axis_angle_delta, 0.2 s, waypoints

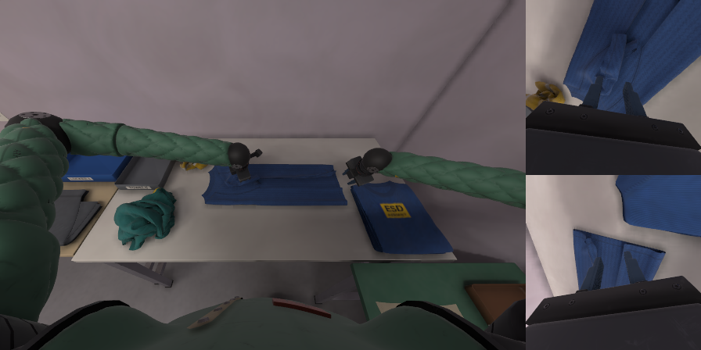R 658 -393 105, 39 2 -92, -86 -34 -37, 38. L 666 89 122, 39 2 -92, -86 -34 -37, 37. Base. Head 0 49. Camera 140 -3 724, 66 0 -76, 0 -100 0

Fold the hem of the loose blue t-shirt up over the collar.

right position: -1.7 -0.4 1.2; rotation: -0.42 0.65 0.64 7.0
left position: 0.6 -1.4 1.6; rotation: -0.36 0.66 0.66 6.9; gripper: 4.0
base: 0.0 0.0 0.0
